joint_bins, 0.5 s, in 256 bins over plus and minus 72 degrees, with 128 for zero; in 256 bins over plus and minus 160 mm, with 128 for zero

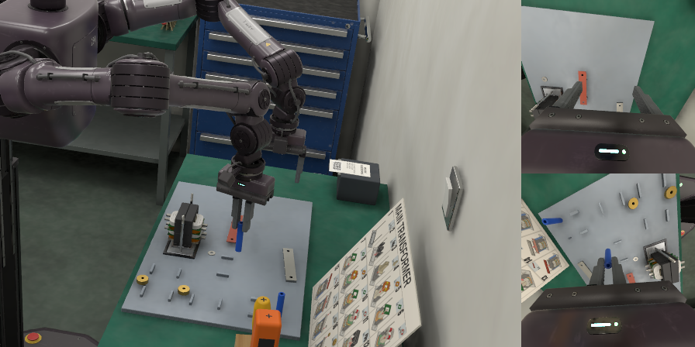R joints 109 26 -116 91 -72 16 81, 520 -124 159, 1 0 -100, -96 29 -1, 13. L joints 107 23 -122 78 -69 21 55, 571 156 147, 0 0 -100, 100 1 0, 95. Torso joints 741. Base. Camera 618 -1462 975, -5 89 -46, 99 11 12

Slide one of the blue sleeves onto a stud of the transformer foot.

141 124 136 166 130 131 146 18 128 128 128 128 128 128 128 220 128 128 128 128
